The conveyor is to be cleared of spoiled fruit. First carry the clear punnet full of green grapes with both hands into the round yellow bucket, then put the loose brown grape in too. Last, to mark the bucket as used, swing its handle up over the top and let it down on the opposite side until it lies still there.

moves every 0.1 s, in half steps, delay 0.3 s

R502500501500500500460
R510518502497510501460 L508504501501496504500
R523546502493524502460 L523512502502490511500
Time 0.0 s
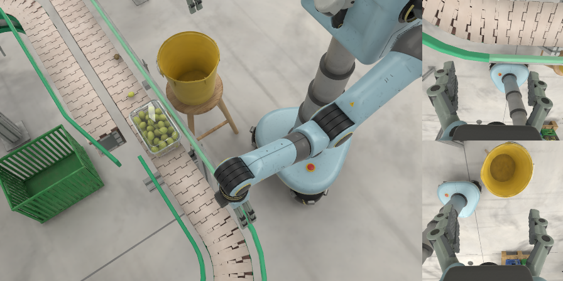C565 R464741493500600500445500584104e496638551 L499752319499600500445500584104e562720360

R533566503491534501465 L533516503503488516500
R537570505489536500500 L535516504504488518500
R535570504489538500500 L531516503504488518500
R535572502489538500500 L529518502503488516500
R535574502491538501500e536608543 L529516502503488516500
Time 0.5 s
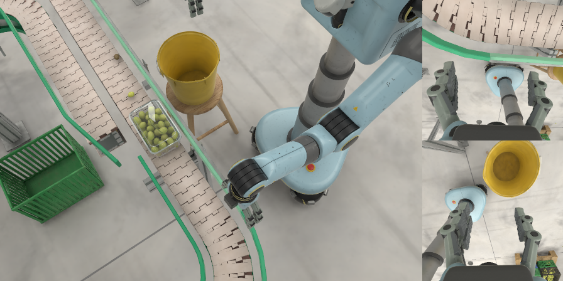C565 R469752494499600495463504593062e497654559 L504754320489599501440493579104e570729360

R536576500489538502500e525580526 L532518501504486518500
R535574502489540502500e530568524 L533518502504486518500
R535568504491538501500e551588529 L532518501505486517500
R535568504489536500500e578624532 L531518503505488517500
R535570504489536500500e593630525 L533518503504486518500
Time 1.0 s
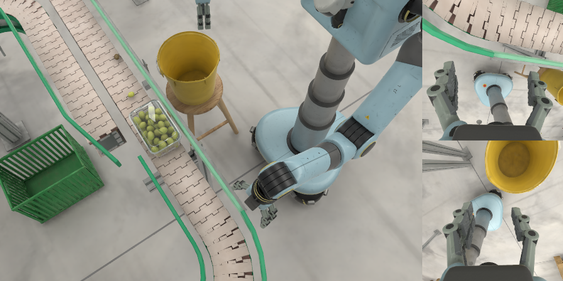C565 R479773495494599485500515599061e504678569 L513759320472596501432480571104e585740360

R535572504490538503500e599620515 L533516502504486518500
R537574503490540503500e601610503 L533518502504488518500
R535572502489540500500e602596495 L532516501504488518500
R533570503489536500500e600582488 L532518501502486518500
R533570503489536502500 L533518503504486518500
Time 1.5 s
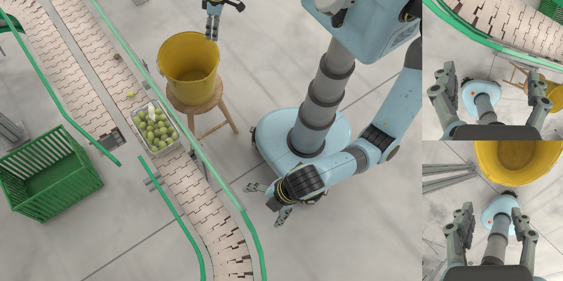C565 R487790496487597480529523593061e527708574 L520763321459591500429468562104e604747358

R535572504490538503500 L533518503505488517500
R535572504489538500500 L534520506505488515500
R535574504489540500500 L535524510508488514500
R532572505489538502500 L537528516513490511500
R534570506490536503500 L536530519514492509500
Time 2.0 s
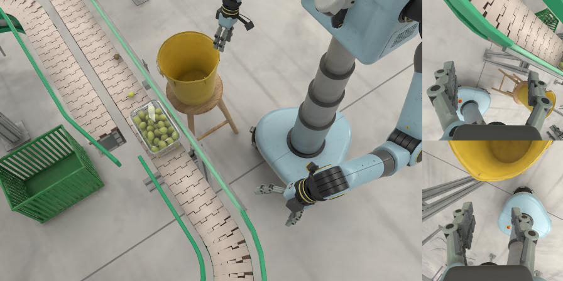C565 R496810497479595476560532573061e553727569 L529769322445583497428454552104e624749358

R531566507491536501500 L538534524517492506500
R529566508489538500500 L538540529519492505500
R512554519488538498500 L540540530519494505500
R488536538488536493500 L538538529519494505500
R461512556488532487500 L537534528520494503500
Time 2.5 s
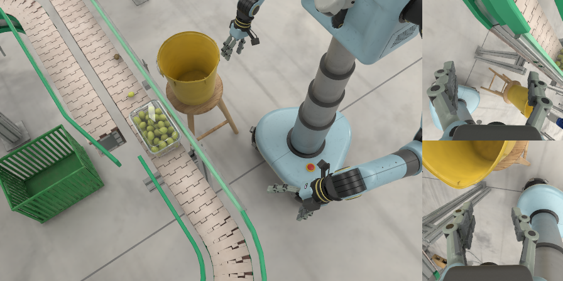C565 R504826498470593476578538549061e573737558 L537776327440580504428444540104e642747358

R444496567487530484500 L534534529518494502500
R433488573487528483500 L536538530518494504500
R431484579487528483500 L540540530519494505500
R444486560490522486500 L532532522516494504500
R472492530 L517514511
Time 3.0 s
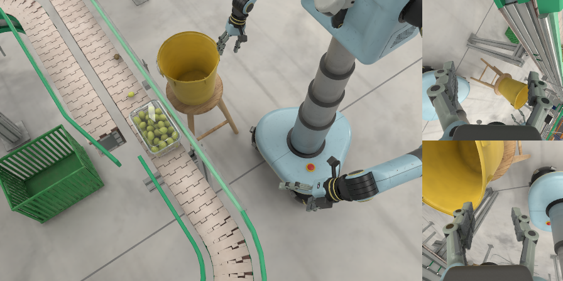C565 R493830514474593474593531518061e560730567 L548787336436575514428435524104e656744361

hold
hold
L500500500
R500500500
R500508500
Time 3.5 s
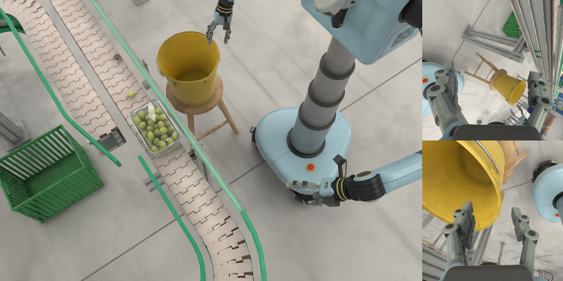C565 R487828520477593473596527510061e550724571 L551790338435574517429433519104e660742362

R504540501
R506570500500502500494
R500584494
R492578486499500502479
R487568483
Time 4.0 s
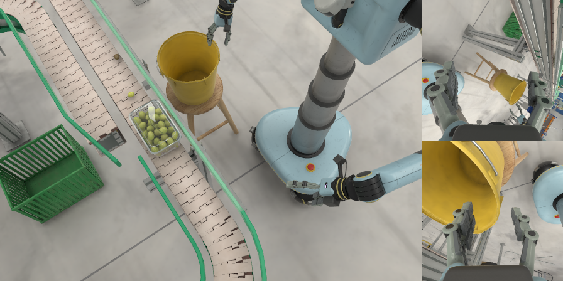C565 R488838520477593473596527510058e554731566 L551790338435574517429433519104e660742362

R487560483500500500500 L500500500502500501500
R487550484
R490540488
R494522494
R498508499
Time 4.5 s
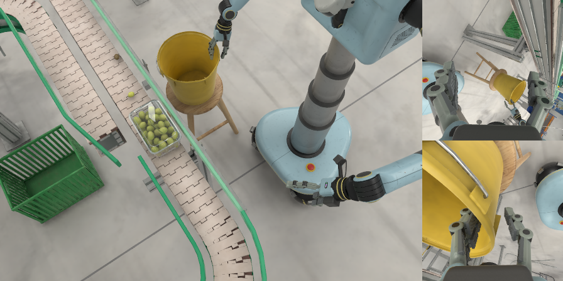C565 R485853516477593472596527510040e553745550 L551790338435574517429432519104e660742362

hold
R502500501500500500460
hold
hold
hold
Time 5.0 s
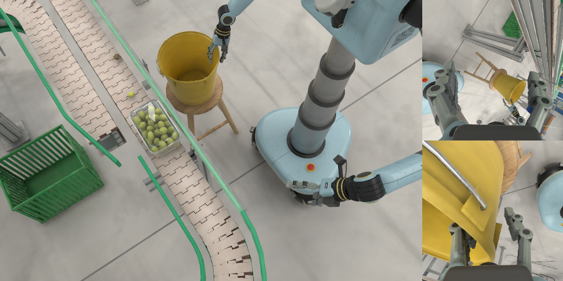C565 R484856515477593472596527510036e552747547 L551790338435574517429432519104e660742362

hold
R498498499
hold
hold
hold
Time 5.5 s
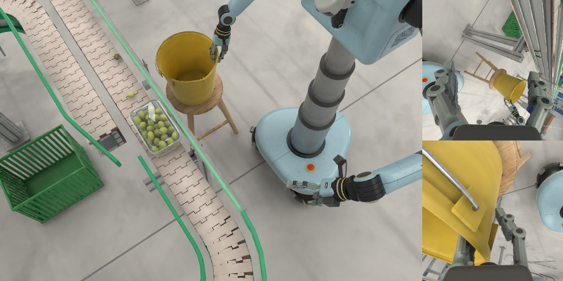C565 R485856515477593472596527510010e552747547 L551790338435574517429432519104e660742362

R500476500
R501456498500498500500
R505452491499492502500
R508462479498482506500
R512476468498472506500
R514488461498466506500
R516496455498464506500
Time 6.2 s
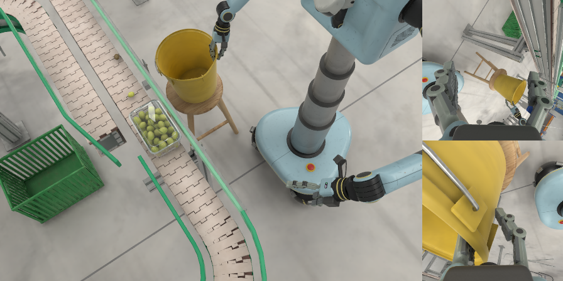C565 R485849514479593471596526513010e553744552 L551790338435574517429432519104e660742362

R518496456498462506500
R518496456498464506500
R518496457497466508500
R518498457497464508500
R518498456496462505500
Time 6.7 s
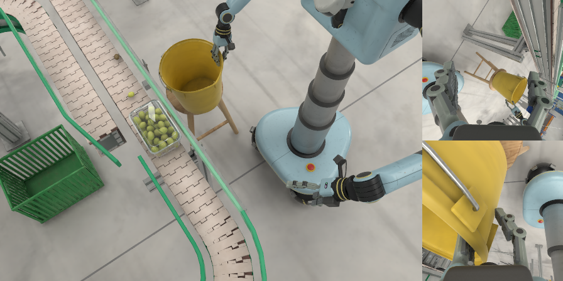C565 R490847503489593464585527545010e553746549 L551790338435574517429432519104e660742362

R518496456496462505500
R518496456496464505500
R518496456495462507500
R519498454496462505500
R518498456496462505500
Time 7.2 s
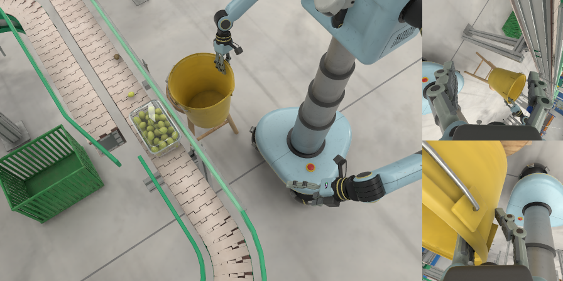C565 R494847493500592461566529569010e553750542 L551790338435574517429432519104e660742362

R519496454494462504500
R518496451494462504500
R518500445494464504500
R516502431494464504500
R516506421492462504500
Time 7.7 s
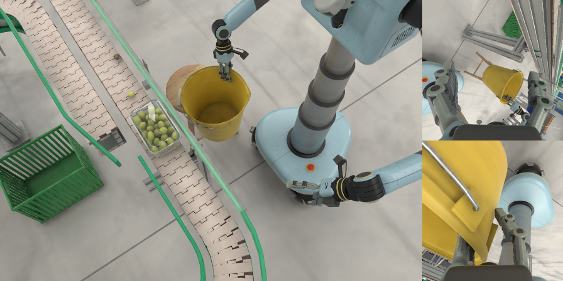C565 R500848480514592462535531588010e552755532 L551790338435574517429432519104e660742362

R512506413492464504500
R510508414491466501500
R511508412491466501500
R511510410493466502500
R508508409493472502500
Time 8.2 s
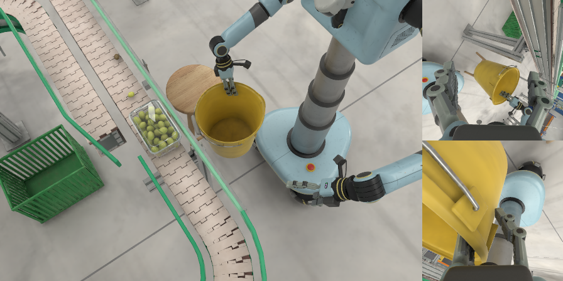C565 R503850460525591467503533594010e549759513 L551790338435574517429432519104e660742362

R504506412491480501500
R499504415492486499500
R498504416494490500500
R491498407493492502500
R480492393492492504500
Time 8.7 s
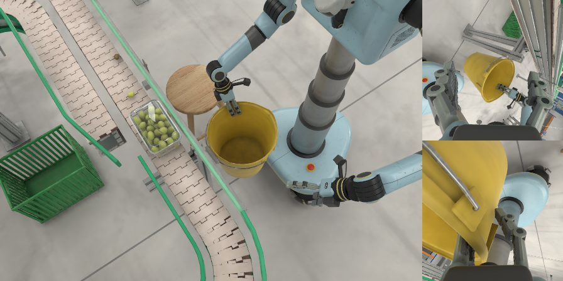C565 R505853440532590472482535592010e543759492 L551790338435574517429432519104e660742362

R468484405492494505500
R483492460
R498498506 L497498503
R499494508 L500494511
R500498506
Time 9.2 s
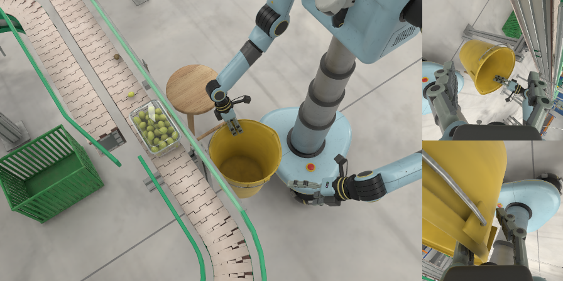C565 R505855421534590473476536590012e534754477 L551791336435574517429432518104e660742361

R500498500494500498500
R505498504500498494500
R510496508504498489500
R508496507503498491500 L501500503
hold
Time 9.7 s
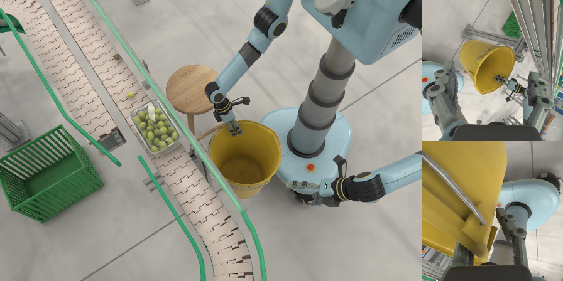C565 R505854422535590472476537590012e534754477 L551790337435574517429432519104e660742362

hold
hold
hold
R500502500 L500502500
R500506500494500500500e501510503 L500508500e498510499
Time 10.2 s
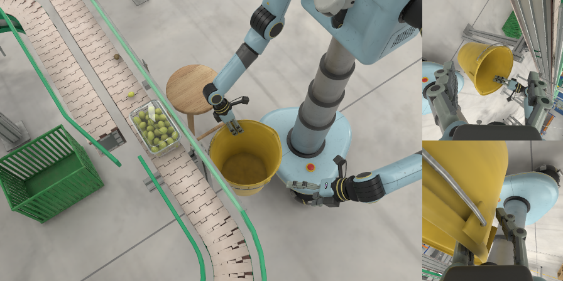C565 R507854424539589476477534591012e532753476 L551790338435574517429432519104e660742362

R500514500e505522504 L500516500e498518499
R500522500e507532505 L500524500e501526498
R500528500e504536501 L502528501e501532498
R501532498e504540501 L502534501e501536498
R500540500e500542500 L501542503e500542500
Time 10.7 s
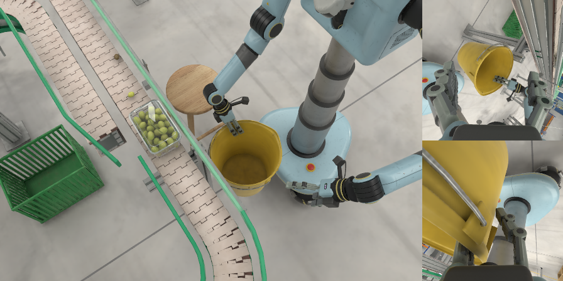C565 R507857424539589475477535591012e532756476 L551793338435574517429432519104e660745362

R500546500e495542496 L499548502e497546503
R500550500e491540495 L500552500e496548505
R500544500e499542497 L500546500e498544499
R500540500e500544500 L502544501e499542497
R498534499e506546502 L502538501e501538496
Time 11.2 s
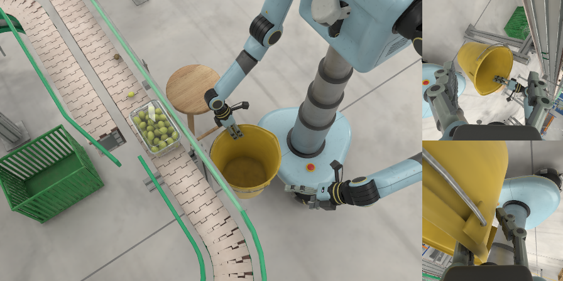C565 R507868424539589476477535591012e530765475 L551803338435574517429432519104e660756362

R500536500e506546502 L502538501e501538496
R500536500e508546503 L500536500e501538496
R502538501e504544501 L502540501e499540497
R500538500e502544501 L500540500e499540497
R500538500e504544501 L502540501501500498500e499540497
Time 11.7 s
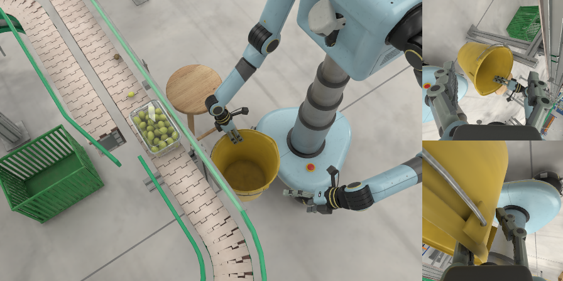C565 R507878424539589476477535591012e531776475 L551814338435574517429432519104e660765362

R500536500e504546501 L500538500e499540496
R500536500e506546502 L502538501e501538496
R500538500496500499500e504546501 L499540502e503538497
R500538500e506548502 L501540503e503540497
R500538500e508550503 L500540500e501540496
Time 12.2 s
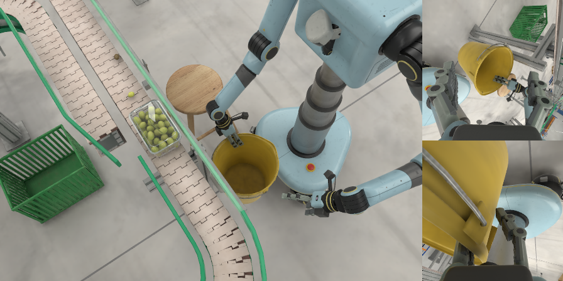C565 R507889424539589476477535591012e531787476 L551825338435574517428433519104e660775362

R500538500e509550503 L500540500e502538494
R502540501e508550503 L500540500e501540496
R500540500e506548502 L500542500e501538496
R502540501e506548502 L502542501e501538496
R500540500e506548502 L502542501e501538496
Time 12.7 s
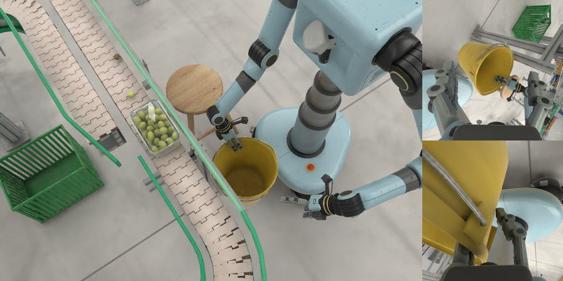C565 R507900424540589476477535591012e532799476 L551836338435574517428433519104e660785361

R500540500e506548502 L502540501e501538496
R500540500e506548502 L500542500e501538496
R500538500e506548502 L500542500e501538496
R502538501e506548502 L499540502e501538496
R500538500e506546502 L499538502e502536494
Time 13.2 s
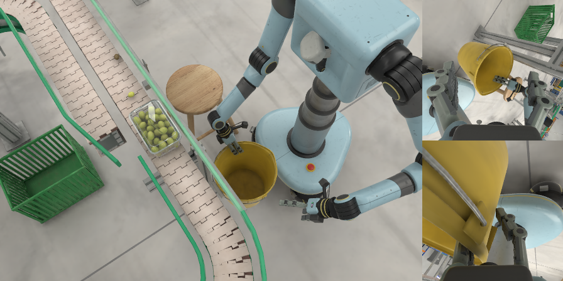C565 R507910424540589476477535591012e532810476 L551846338435574517428433519104e661795360

R500538500e506548502 L500540500e502536494
R500538500e508548503 L502540501e503536492
R500540500e506548502 L502542501e502536494
R500538500e506548502 L502540501e502536494
R498538499e504546501 L500542500e500536494
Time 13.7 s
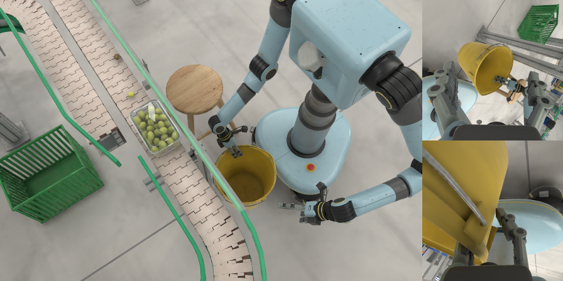C565 R507922424540589476477535591012e533822477 L551858338435574517428433519104e661804359

R500536500e506546502 L500540500e501534492
R502538501e506546502 L500540500e500534494
R500538500e504546501 L500538500e503534492
R500538500e504546501 L499538502e503534492
R498534499e506548502 L499538502e503532491
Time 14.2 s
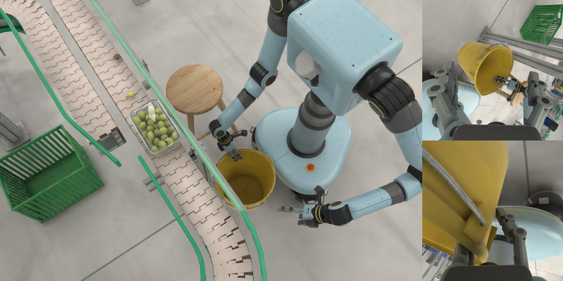C565 R507931424540589476477535591012e534833477 L551868338435574518428433519104e661813357

R500536500e506548502 L502540501e502534490
R501538498e506548502 L500540500e502532490
R500540500e504548499 L500542500e502532490
R498538499e504548501 L500540500e502532490
R498536499e506548502 L500538500e502530488
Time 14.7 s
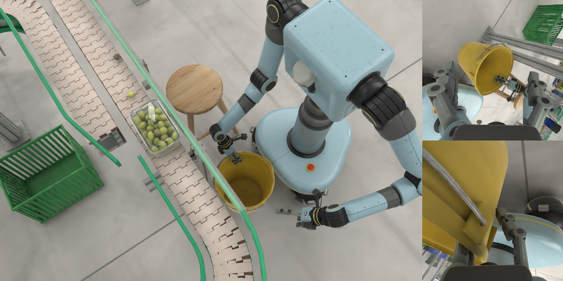C565 R507942424540589476477535591012e535845477 L551878338435574517428433519104e662822355

R499530497e509548503 L500532500e504526484
R499526497e513548505 L500528500e506520479
R498520499e509536503 L500520500e504514484
R498512499496500501500e504522501 L500514500e501510492
Re501508498 L500504500499500502500e500506500
